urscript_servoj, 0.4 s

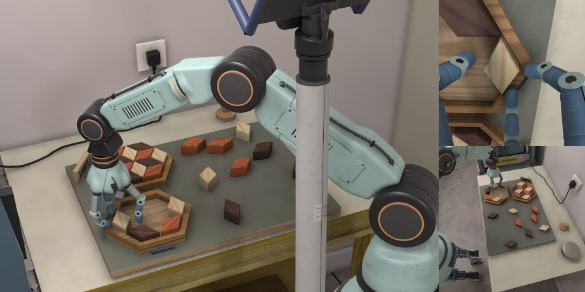R joints -51 49 69 -6 60 -12, 376 486 64, -2 -3 -100, 41 91 -3, 55, tips 0 -56 147, 22 13 147, -21 12 146. Torso joints 289. Base. Camera -928 630 1111, 80 -24 -55, -30 -96 -1
servoj([-0.8932, 0.8596, 1.1982, -0.1064, 1.0446, -0.2027])
rq_move(157)
set_thumb([0.000, -0.056, 0.147])
set_index([0.022, 0.013, 0.147])
set_middle([-0.021, 0.012, 0.146])
set_torso([0.289])
set_base([0.000, 0.000, 0.0000])

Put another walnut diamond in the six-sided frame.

servoj([-0.8516, 0.7854, 1.2603, -0.1035, 1.0521, -0.2336])
rq_move(158)
set_thumb([0.000, -0.055, 0.147])
set_base([0.000, 0.000, -0.0001])
